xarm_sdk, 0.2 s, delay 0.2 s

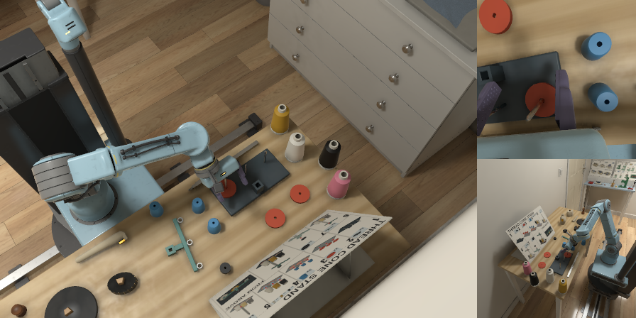R 425 295 80, 59 0 -81, 0 -100 0, 71. Base. Camera 846 40 1228, -37 28 -88, 61 79 -1
arm.set_servo_cartesian([425.2, 295.4, 80.4, -179.7, -36.2, -0.3])
arm.set_gripper_position(839)
base.move(0.0, 0.0, 0.0)

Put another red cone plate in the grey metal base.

arm.set_servo_cartesian([500.0, 339.4, 73.0, -179.8, -39.6, -0.3])
arm.set_gripper_position(847)
base.move(-0.1, 0.0, 0.0)
